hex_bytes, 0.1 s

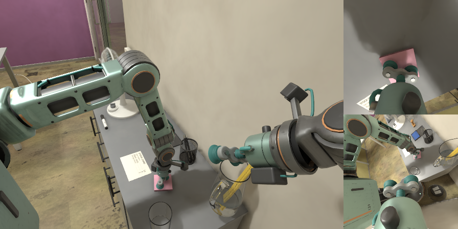R 105 264 243, -50 71 50, 86 42 27, 40. L -13 728 516, 0 100 0, -45 -1 -90, 0. Camera 1541, 2 59 81, 100 -3 0

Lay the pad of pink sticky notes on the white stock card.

800800800800800800000800800800800800800FFF
